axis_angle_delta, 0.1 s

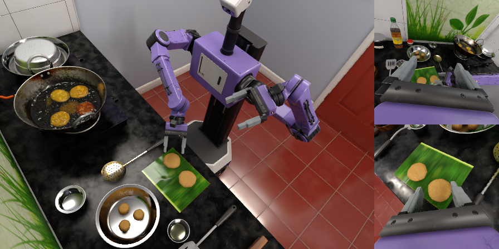R 547 211 68, 48 52 -70, 74 -68 0, 68. L 444 365 419, 85 -38 -38, -36 -92 11, 94. Camera 954 605 1033, -45 -39 -80, -75 65 12

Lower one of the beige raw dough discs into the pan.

right position: 0.2 0.6 -0.4; rotation: 0.27 -0.70 -0.67 0.3
left position: 0.0 -0.1 0.0; rotation: 0.04 -0.47 -0.88 0.1
